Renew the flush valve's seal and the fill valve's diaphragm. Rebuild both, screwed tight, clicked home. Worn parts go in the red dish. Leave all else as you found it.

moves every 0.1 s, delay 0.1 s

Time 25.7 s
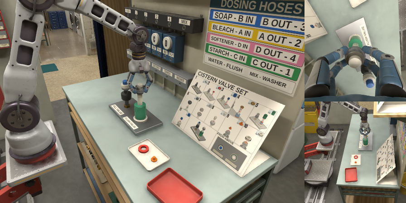C530 R484603471500600500402500479032t519476646i518524646m482525646r482474646e407501432

R496486496500511500500
R489482490500524500500
R479486481500538500500
R470496473500549500500
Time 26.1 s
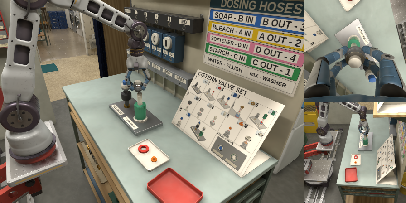C530 R481598469500600500400500502032t519476646i518524646m482525646r482474646e404500430

R466509468500555500500
R466520468500557500500
R469529471500557500500m500481494r500520493
R472535475499557500500
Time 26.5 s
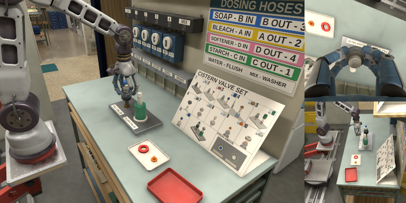C530 R468602456500600500429500570032t519476646i518524646m482525646r482474646e392496423

R477540479499558501500
R481544483500558500500
R485547486500558500500
R488548489500557500500
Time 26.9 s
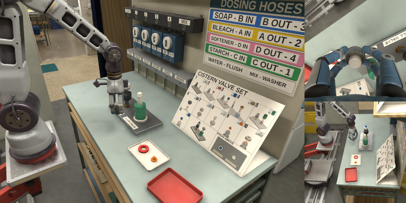C530 R459619448500600500501500600032t519476646i518524646m482525646r482474646e391496422

R492548493500555500500
R494545496500552500500
R497539498500542500500
R499530499500527500500
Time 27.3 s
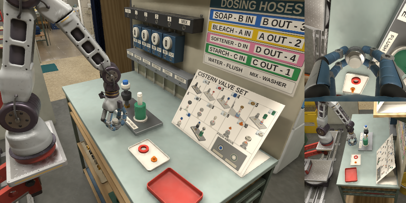C530 R456638445499600500569501573032t519476646i518524646m482525646r482474646e402499426

R500520499500513499500
R500511500
R500505500t500507498i500490497m500490498r500510497
R500502500500500500500t500499500i500499500m500499500r500501500
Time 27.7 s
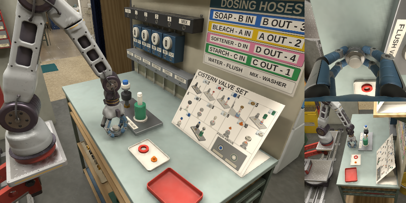C530 R456646445500600500580500560032t519476646i518524646m482525646r482474646e410502429

Ri500501500m500501500r500499500
hold
Rt500500499i500501500r500499500
Rt500499500m500501500
Rt500496500i500503500m500503500r500496500
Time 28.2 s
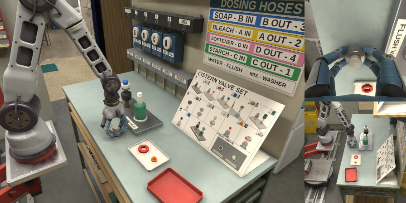C530 R456646445500600500580500560037t519474646i518527646m482527646r482472647e411502429

Ri500504499m500504499
Ri500503500
Rm500501500r500499500
hold
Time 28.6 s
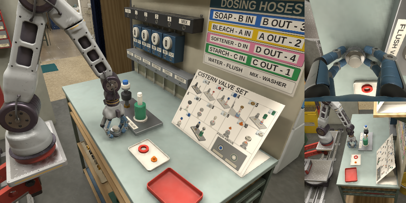C530 R456646445500600500580500560044t519470646i518530646m482531646r482469647e411502429

Rm500500501
Rt499499500
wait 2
R500495500t500496500i500504500m500504500r500497500
R500488500500502500500t500494500i500507500m500506500r500494500
R500478500500514500500i500506500
R501471500500529500500
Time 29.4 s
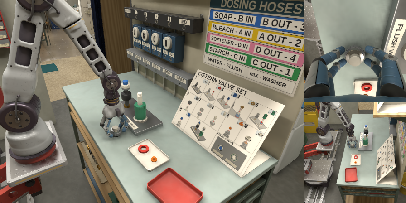C530 R456644445500600500581500559050t518466646i518533646m482533647r482467647e409501428

R501464501500543500500
R503460503500552500500
R506457506500557500500
R510458509500559500500
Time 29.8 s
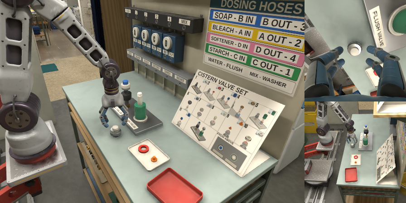C530 R457630446500600500600500510057t518463646i518536646m482536647r482463647e397497424

R514460512500559500500
R517463516500558500500
R520466519500558500500
R523469522500559500500
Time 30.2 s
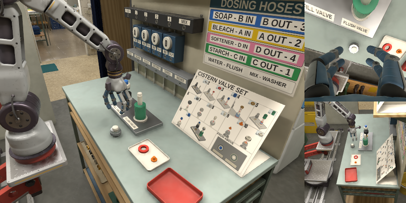C530 R462614450500600500576500434057t518463646i518536646m482537647r482463647e390496422

R526473524500559500500
R529478526500559500500
R531484528500558500500
R530490528500557500500
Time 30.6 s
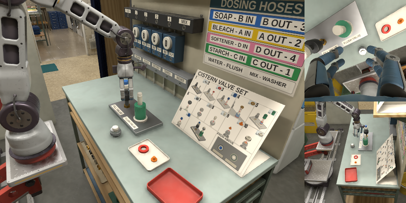C530 R472602460500600500504500400057t518463646i518536646m482537647r482463647e395497425

R527499525500551499500
R522506520500543499500
R513511513500531500500
R506510506501519500500
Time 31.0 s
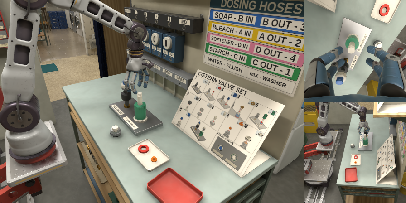C530 R482601470500600500438500422057t518463646i518536646m482537647r482463647e405500431

R501506501501509499500
hold
hold
R500500500
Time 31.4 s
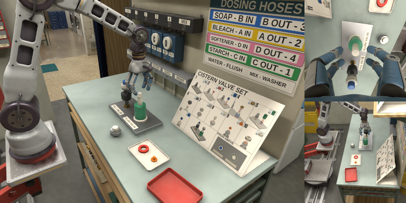C530 R484603471500600500425500434057t518463646i518536646m482537647r482463647e407501432

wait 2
R500506500
R500513500
R500526500
R500535501
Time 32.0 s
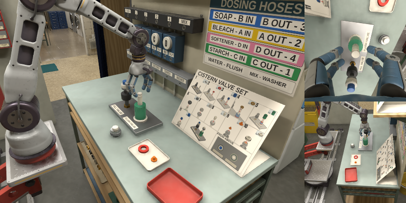C530 R484607471500600500425500434057t518463646i518536646m482537647r482463647e408501433

R500542501
R500540500t500501500i500498500m500498500r500502500
R500531499t500505500i500495500m500495500r500505500
R500520500
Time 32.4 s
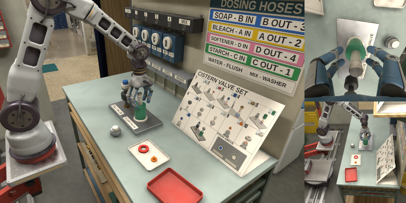C530 R484623472500600500425500434056t518464646i518536646m482536647r482463647e415505436

R499509500i500495500m500495500r500505500
Rt500504500i500495500m500495500r500505500
Rt500504500i500495500m500495500r500505500
Rt500504500i500499500m500495500r500505500
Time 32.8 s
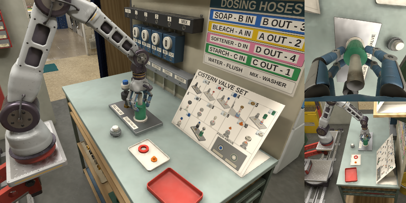C530 R484626471500600500425500434045t518469646i518531646m482530647r482469647e417506437

Rt500499500i500501500m500500499r500505500
Rt500507499i500490498m500489498r500510498
Rt500521493i500468488m500469488r500530488
Rt500535485i500452475m500452475r500546475
Rt500537482i500449470m500449470r500550470
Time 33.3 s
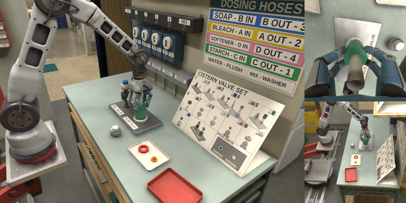C530 R484626472500600500425500434041t518472646i518529646m482527646r482473646e417506437

Ri500450471m500451471r500549471
hold
R501499500
hold
R502498500
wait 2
R502498500500487500500
R502498500500471500500
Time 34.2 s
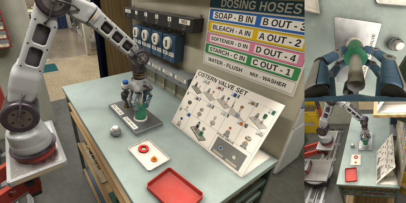C530 R484627472500600500425500434038t519474645i518528646m482527646r482474646e417506437

R502498500500454500500
R502498500500443500500
R502498500500437500500
R502498500500435500500
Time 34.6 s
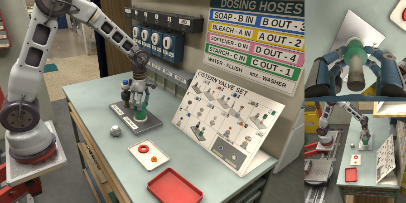C530 R484627472499600500470500405038t520474645i518528646m482527646r482474646e417506437

R502498500501435500500
R502498500501435500500
R503498501501436500500
R503498501500436499500
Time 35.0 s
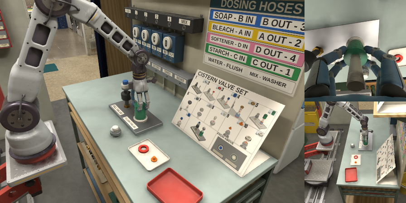C530 R484626471499600500555500416038t520474645i518528646m482527646r482474646e417506437

R503498501500436500500
R502498501500436500500
R502498501501436500500
R502498502501435500500
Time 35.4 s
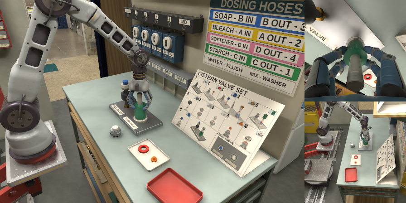C530 R484626471500600500599500489038t520474645i518528645m482526646r482474646e417506437

R502498502500435500500
R502498502500436500500t498534484i501450472m501452472r501549471
R501498502500436500500i501451472m501452472r501549471
R501498502500436500500i501451472m501452472r501549471
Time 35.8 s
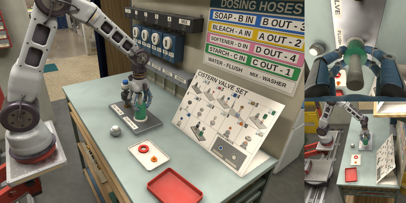C530 R484626471500600500572500570038t520474645i518528645m482526646r482474646e417506437

R501498501500436500500i501451472m501452472r501549471
R501498501500436501500i501451472m501452472r501549471
R501498501500436500500i501451472m501451472r501548471
R501498501500436500500i502451472m502451472r502548471
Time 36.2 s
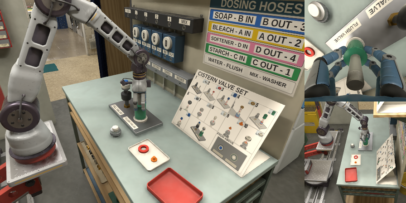C530 R484626471500600500492500600038t519474645i518528645m482526646r482474646e417506437

R500498501500435500500i502451472m502451472r502548471
R500498501500435500500t499527489i501460482m501461481r501539481
R500498501500436500500t500509497i501485496m501485496r501515496
R501498501500438500500t500499500i500500501m500500501r500500501
